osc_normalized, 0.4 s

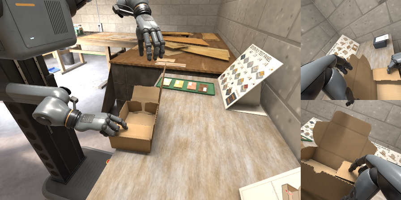R 401 -112 63, 42 31 -85, 89 3 45, 44, tips 17 5 124, 27 88 125, 6 44 75, -13 40 66. L 477 57 312, 6 -10 -99, -64 76 -12, 83, tips 17 4 123, 28 -96 125, 6 -95 124, -17 -95 121. Base. Camera 633 -460 454, -22 82 -53, 96 26 0

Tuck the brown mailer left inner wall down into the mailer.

[0.000, 0.000, 0.000, 0.000, 0.000, 0.000, 0.10, 0.000, 0.000, 0.000, 0.000, 0.000, 0.000, 0.000, 0.000, 0.000, 0.000, 0.000, 0.000, -0.027, 0.397, -0.160, -0.118, -0.060, -0.194, -0.04, 0.001, -0.090, -0.001, -0.009, 0.098, -0.001, 0.000, 0.104, -0.003, 0.009, 0.098, 0.000, 0.000, 0.000, 0.000]
